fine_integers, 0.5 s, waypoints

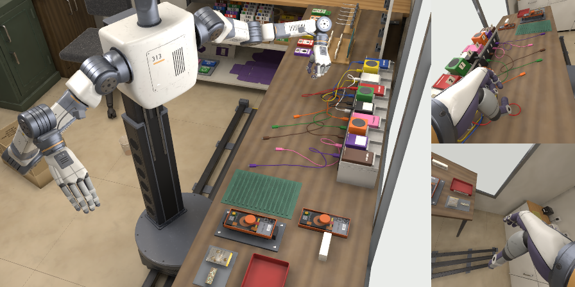R 360 -480 371, 0 0 -100, 100 0 0, 96, tips 15 -12 123, 21 106 124, 4 106 125, -13 107 122, -28 104 102. L 223 660 124, -16 -30 -94, -88 48 0, 12, tips 18 -28 106, 17 -66 108, 6 -44 74, -10 -40 66, -22 -39 60. Base. Camera 1233 -715 1237, -58 47 -66, 67 74 -6
36041,-47968,37103,-22205,-22213,-9,9600,1497,-1204,12306,2110,10565,12424,396,10633,12532,-1254,10669,12163,-2812,10437,10222,22308,66039,12355,14474,-24298,2559,1157,1754,-2805,10623,1734,-6569,10804,630,-4355,7410,-1000,-3989,6590,-2154,-3882,5977,0,0,0

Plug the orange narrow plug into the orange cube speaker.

35960,-47908,37177,-22210,-22225,-4,9600,1492,-1200,12307,2112,10562,12425,393,10631,12533,-1256,10666,12164,-2813,10435,10224,22252,66096,12329,14474,-24299,2573,1190,1674,-2811,10623,1719,-6578,10759,625,-4375,7370,-991,-3994,6565,-2090,-3884,5908,5045,-9775,-12
